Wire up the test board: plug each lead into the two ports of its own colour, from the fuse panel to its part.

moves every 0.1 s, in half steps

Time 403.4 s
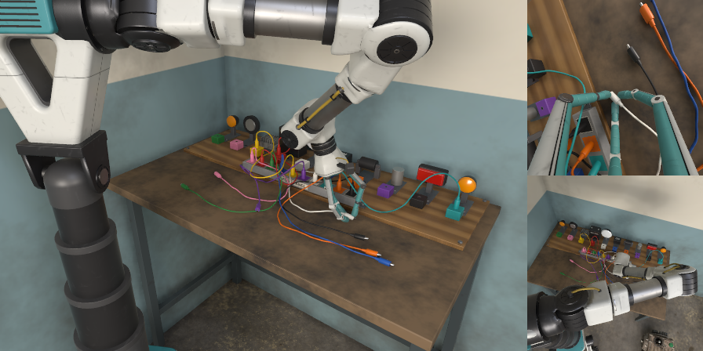C527 R556648480535594500406535501014t500484699i511506699m489506699e550519414

R501502498t500504499i497498498m503498498
Rt500508498i493496497m507496497
R503498499t500509498i492495497m508496497
R499484497i490494496m509494496
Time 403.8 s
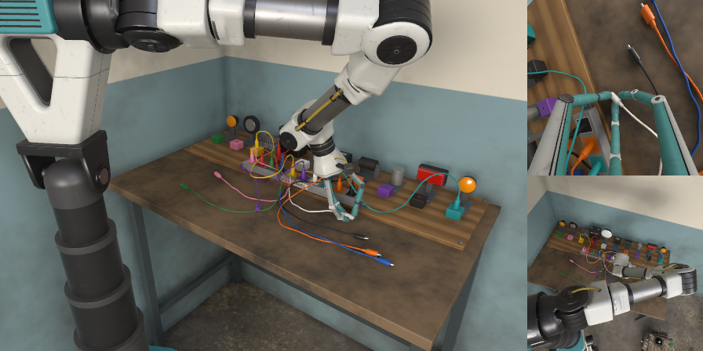C527 R556648480537593500407537501012t500486698i510506699m490506699e550520415

R496466498t500508498i489492496m511493496
R492446499t500509497i488492495m512492495
R490432498t500509497i487492495m514493495
R490444498t500511496i486492494m514492494
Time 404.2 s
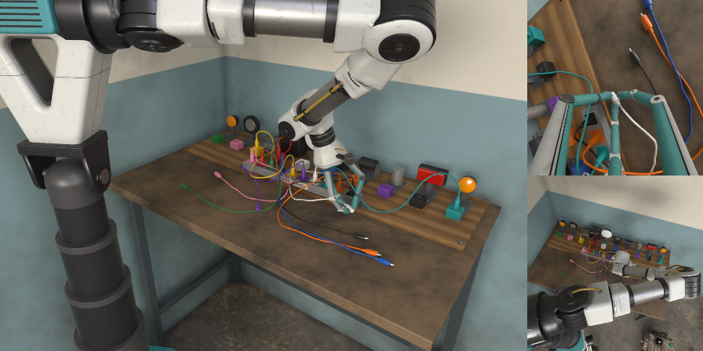C527 R555641480536593500407536502009t500487698i509505699m491505698e549518411

Ri485492494m514492494
hold
hold
hold
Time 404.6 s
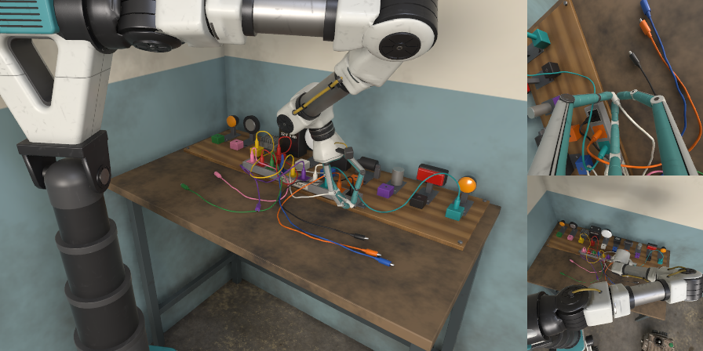C527 R555638480536593500407536501009t500488698i508505699m491505698e549516409

R498494499t500513496i482489492m518490492
R498490499498500499500t500516494i478487489m522487489
R497488501t500517493i477486488m523487488
R496488500t500518493i476486488m524486488
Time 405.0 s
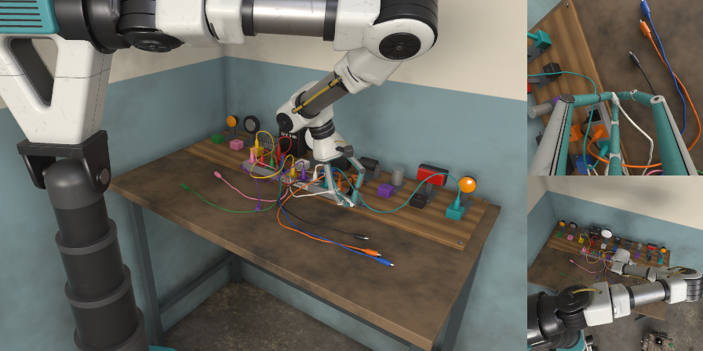C527 R555637480536593499407536501007t500488698i508505698m492505698e549516409

R496490498t500519492i475485487m525486487
R498490499t500520492i474484486m526485486
Rt500521492i473483486m528484486
R498494499i472483485m528483485
